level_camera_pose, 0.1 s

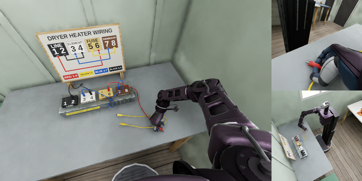R 139 703 247, 28 91 -32, -77 1 -64, 2, tips 15 28 90, 16 48 92, 6 37 57, -8 34 51, -18 33 46. Base. Head -15 53. Camera 1522, 0 80 60, 100 0 0
R535676312528591468423501436002t500500500i500500500m500500500r500500500l500500500 B500500500 E500500

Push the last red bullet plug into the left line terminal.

R535676312527591468423501436000t501506498i501493497m500500498r500500498l500501498
